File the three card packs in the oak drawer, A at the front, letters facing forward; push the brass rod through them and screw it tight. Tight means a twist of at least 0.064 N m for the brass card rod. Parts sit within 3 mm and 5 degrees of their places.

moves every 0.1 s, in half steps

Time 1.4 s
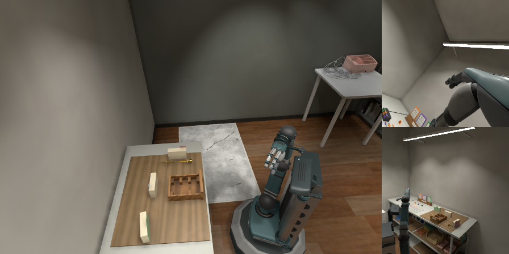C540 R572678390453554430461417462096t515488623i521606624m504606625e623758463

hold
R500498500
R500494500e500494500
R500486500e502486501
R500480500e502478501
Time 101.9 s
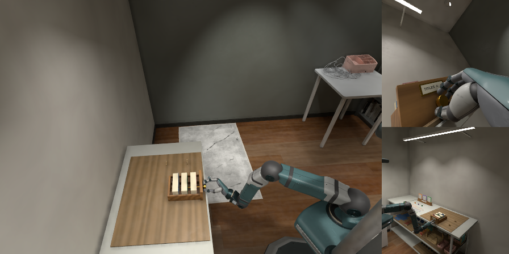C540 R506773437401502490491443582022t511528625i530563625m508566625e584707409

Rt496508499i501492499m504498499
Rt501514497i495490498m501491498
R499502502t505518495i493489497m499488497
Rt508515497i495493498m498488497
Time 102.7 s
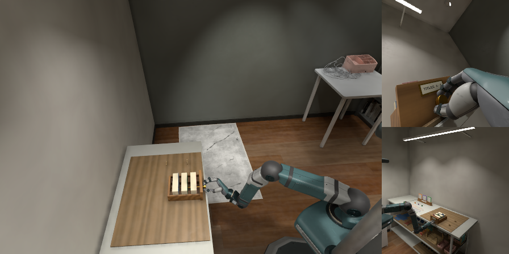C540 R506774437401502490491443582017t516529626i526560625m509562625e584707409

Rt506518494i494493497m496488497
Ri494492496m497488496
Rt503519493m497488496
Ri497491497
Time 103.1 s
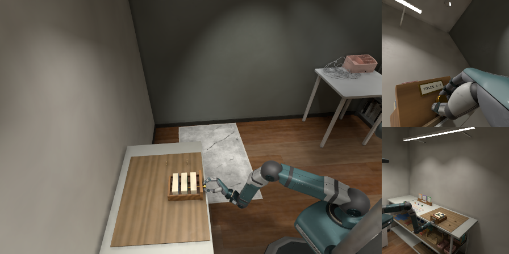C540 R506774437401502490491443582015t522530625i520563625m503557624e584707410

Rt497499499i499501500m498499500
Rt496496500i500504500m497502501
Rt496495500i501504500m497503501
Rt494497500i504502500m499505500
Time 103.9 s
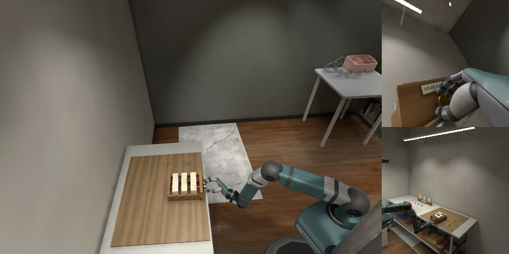C540 R506773436401502490491443582021t510528625i531562625m509567625e584707409

Rt499511498i497491498m502493498
Rt504517496i493489497m500489497
Rt508515497i494492498m498487496
Ri495493498
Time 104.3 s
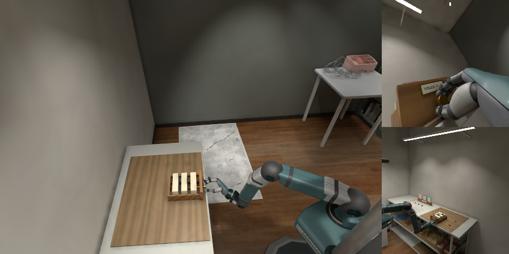C540 R506774437401502490491443582016t512530625i528557625m511563625e584707409

Rt508516496i496493498
Ri495493497m496489496
Rt506517494i494493497m495488496
Rt506518494i494493497
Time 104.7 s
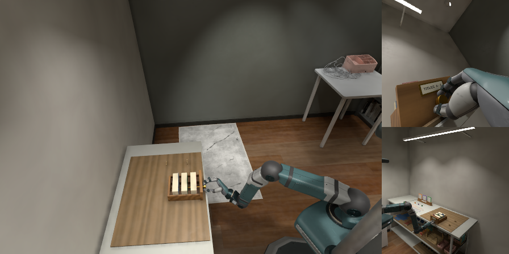C540 R506774437401502490491443582017t516529625i525560625m507561625e584707409

Ri494492496m497488496
Rt504519493m498488496
Ri496491497m498488497
Rt498500499i497501500m497497500
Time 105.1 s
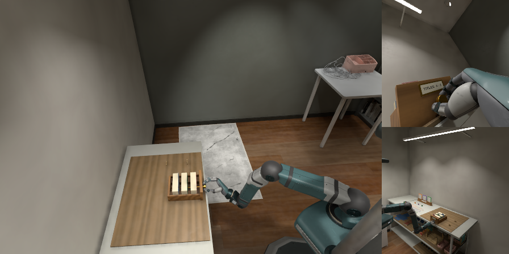C540 R506774437401502490491443582016t522530625i520563625m503558625e584707409

Rt497497500i499503500m496500500
Rt497496500i500505500m497502500
Rt496497500i503503500m498503500
Rt493498500i507500500m502505500
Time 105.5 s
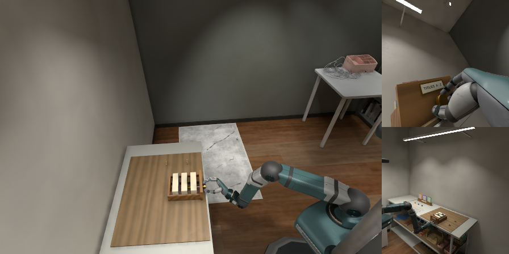C540 R506774437401502490491443582023t518526625i521567625m500560625e584707409

Rt489500500i510496500m507507500
Rt488503500i510493500m510507500
Rt491505499i505493499m508503499
Rt497509499i499492499m504496499
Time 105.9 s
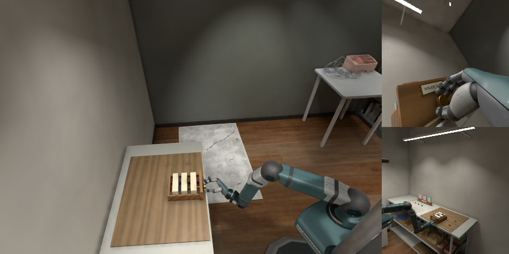C540 R506774436401502490491443582019t510529625i532560625m510567625e584707409

Rt502515497i494490498m501490497
Rt505518496i493489497m499488497
Rt508515497i495493498m497488496
Rt508515496i495493497
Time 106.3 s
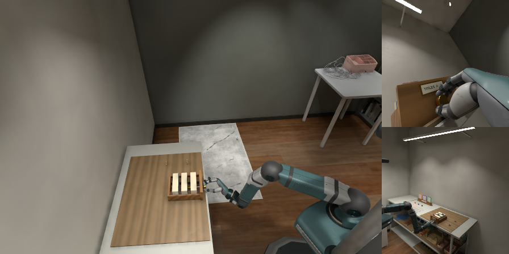C540 R506774437401502490491443582016t512530625i528558625m511564625e584707409

Rm496488496
Rt507517495i495493497m496488496
Rt508517494i494493497m495487496
Rt508518494i494493497
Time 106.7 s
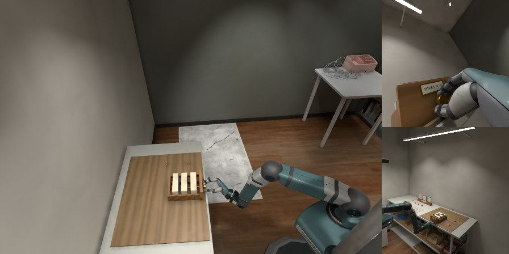C540 R506773437401502490491443581017t515529625i525560626m507562625e584707409

Ri494493497m497487496
Rt506519494m498487496
Ri496491497m499487496
Rt501499499i498503499m497497499
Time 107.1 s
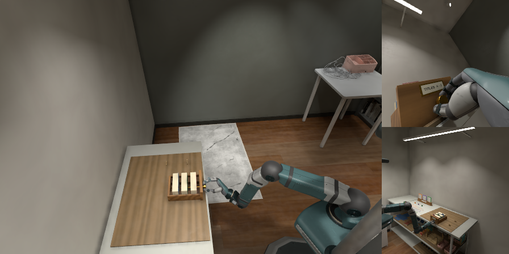C540 R506773437401501490491443581017t517529625i519562626m503559626e584707409

Rt502496499i500505499m496500499
Ri502504500
R500500500500500500500t496497499i505501500m500504499
Rt491500500i508497500m505506500
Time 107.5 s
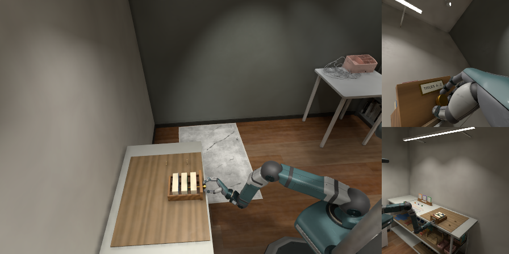C540 R506774437401502490491443581024t516525624i523567625m501561624e584707409

Rt487502500i510494500m509507500
Rt490504500i508494500m509505500
Rt494507499i502493499m505499499
Rt500513498i496491498m502492498
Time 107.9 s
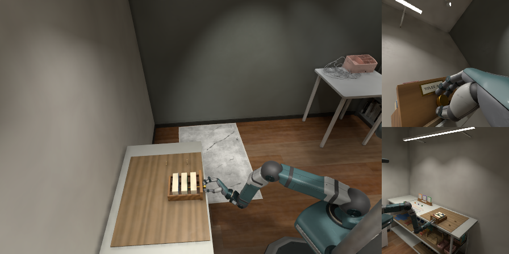C540 R506774436401502490491443582017t510530625i531558625m510566624e584707409

Rt504518496i493489497m499488497
Rt508515497i494492498m498488496
Ri495493498m497488496
Rt507516496
Rt508516495i495494497m496488496
Rt508517495i494494497m495488496
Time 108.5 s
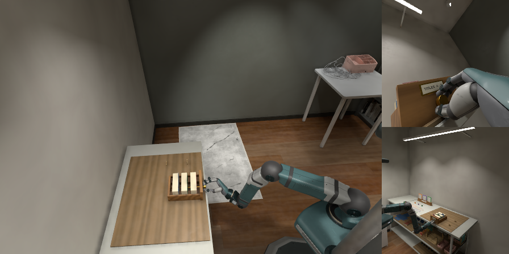C540 R506774437401502490491443581016t512530625i527558625m511563625e584707409

Rt509517494i494494497m495487496
Rt509518494i494493497m496486496
Rm497486496
Rt510519494i496492497
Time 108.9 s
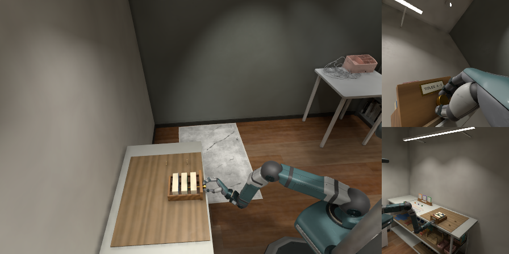C540 R506774437401502490491442581017t513530625i522562625m505560626e584707409

Rt505516495m499491497
Rt505507498i498496498m498495498
Rt505497500i499503500m496499499
R503500502t506495500i500504500m496500499
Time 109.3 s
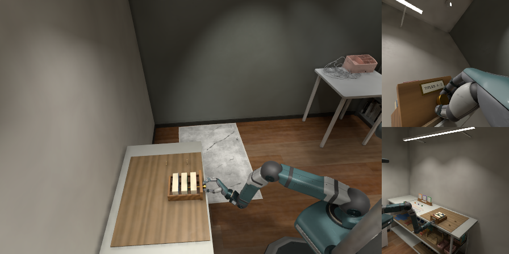C540 R506774436401502490491442581018t515529624i519565625m502559626e583707409

Rt503495500i501503500m498501499
Rt500497500i502501500m499502500
Rt498499500i503500500m500502500
Rt497500500m501502500
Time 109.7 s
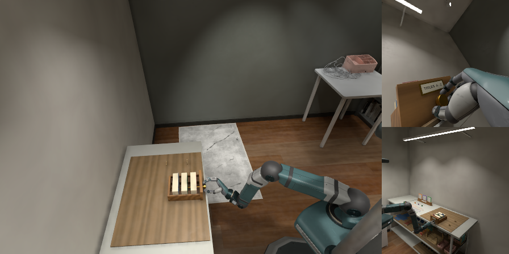C540 R506774437401502490491443581024t517525624i521567626m499561625e584707409

Rt501500500i499500500
Rt499500500i499501500m502505500
Rm503507500
R503500500t499497500i500504500m502509500
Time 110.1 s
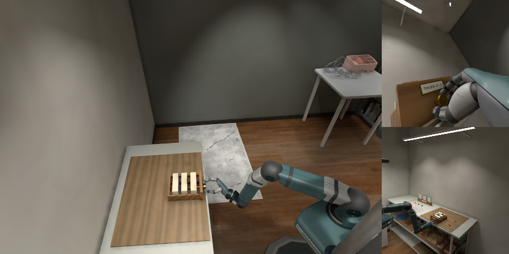C540 R506774437401502490491443581027t516525624i521568626m502565625e584707409

R517498500500502500500i500504500m502507501
R536494501
R553484501500504500500t500498500
R563472500500506500500t500496500i500504500m501504500
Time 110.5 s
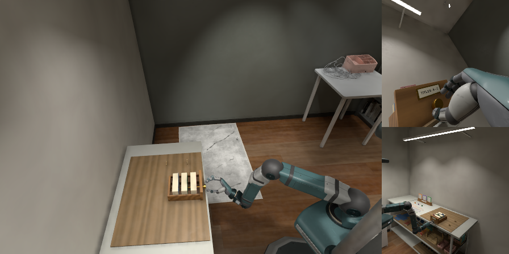C540 R513772437400502492492443582035t515522624i521572626m504572626e585704411

R564450499500506500500t500487500i500512500m500512500
R562432499500506500500
R552432499
R540446499502504501500i500503500
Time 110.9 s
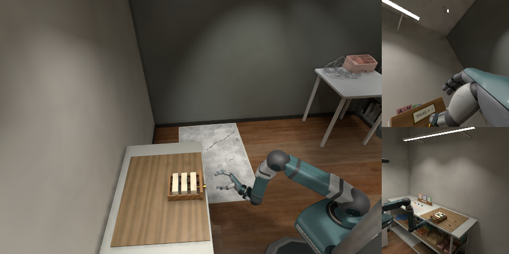C540 R526760437400503496495443582058t515510624i521583626m504583626e589690412

R524468500
hold
hold
hold
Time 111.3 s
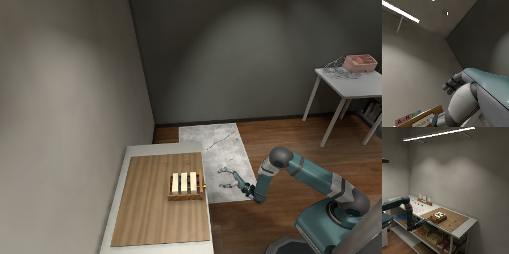C540 R529756437400502497496442582060t515509624i521584626m504584626e591686412

hold
hold
hold
hold
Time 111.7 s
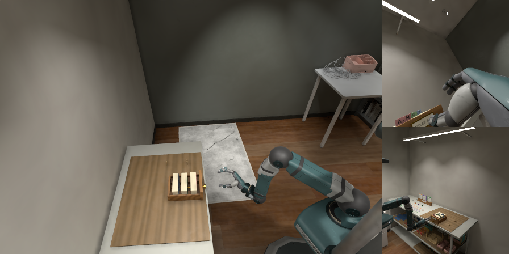C540 R528756437400502497497442582060t515509624i521584626m504584626e591686412

hold
hold
hold
hold
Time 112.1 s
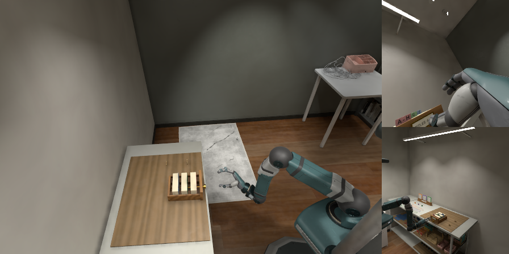C540 R528756437400502497497442582060t515509624i521584626m504584626e591686412

done
